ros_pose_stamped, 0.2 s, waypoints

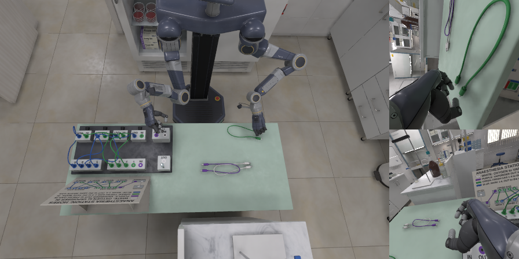R 503 -234 999, 20 74 -64, 97 -26 0, 17, tips 17 24 106, 17 69 108, 7 43 74, -10 40 66, -21 39 60. L 451 345 773, 17 61 -78, -96 28 1, 11, tips 17 -28 107, 18 -65 108, 6 -43 74, -10 -41 66, -21 -39 59. Base. Camera 893 -143 1963, -36 5 -93, 3 100 4
right_pose: {position: {x: 0.5029, y: -0.2338, z: 0.9989}, orientation: {x: -0.718, y: -0.553, z: -0.335, w: 0.256}}
right_gripper: {position: 0.0166}
right_thumb: {thumb_x: 0.0173, thumb_y: 0.0245, thumb_z: 0.1065}
right_index: {index_x: 0.0175, index_y: 0.0690, index_z: 0.1075}
right_middle: {middle_x: 0.0065, middle_y: 0.0432, middle_z: 0.0737}
right_ring: {ring_x: -0.0099, ring_y: 0.0399, ring_z: 0.0658}
right_little: {little_x: -0.0211, little_y: 0.0394, little_z: 0.0596}
left_pose: {position: {x: 0.4512, y: 0.3449, z: 0.7734}, orientation: {x: -0.564, y: 0.755, z: 0.203, w: 0.266}}
left_gripper: {position: 0.0110}
left_thumb: {thumb_x: 0.0171, thumb_y: -0.0284, thumb_z: 0.1065}
left_index: {index_x: 0.0177, index_y: -0.0655, index_z: 0.1080}
left_middle: {middle_x: 0.0058, middle_y: -0.0432, middle_z: 0.0742}
left_ring: {ring_x: -0.0100, ring_y: -0.0405, ring_z: 0.0663}
left_little: {little_x: -0.0214, little_y: -0.0390, little_z: 0.0594}
base: {forward: 0.0000, left: 0.0000, turn_left: 0.000}

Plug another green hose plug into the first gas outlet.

right_pose: {position: {x: 0.5030, y: -0.2337, z: 0.9990}, orientation: {x: -0.718, y: -0.553, z: -0.335, w: 0.256}}
right_gripper: {position: 0.0167}
right_thumb: {thumb_x: 0.0173, thumb_y: 0.0243, thumb_z: 0.1065}
right_middle: {middle_x: 0.0065, middle_y: 0.0435, middle_z: 0.0735}
right_ring: {ring_x: -0.0099, ring_y: 0.0398, ring_z: 0.0658}
right_little: {little_x: -0.0216, little_y: 0.0394, little_z: 0.0597}
left_pose: {position: {x: 0.4519, y: 0.3444, z: 0.7566}, orientation: {x: -0.563, y: 0.756, z: 0.202, w: 0.267}}
left_thumb: {thumb_x: 0.0172, thumb_y: -0.0284, thumb_z: 0.1071}
left_index: {index_x: 0.0174, index_y: -0.0657, index_z: 0.1084}
left_middle: {middle_x: 0.0057, middle_y: -0.0433, middle_z: 0.0743}
left_ring: {ring_x: -0.0100, ring_y: -0.0406, ring_z: 0.0664}
left_little: {little_x: -0.0215, little_y: -0.0390, little_z: 0.0598}
base: {forward: -0.0001, left: 0.0000, turn_left: 0.000}
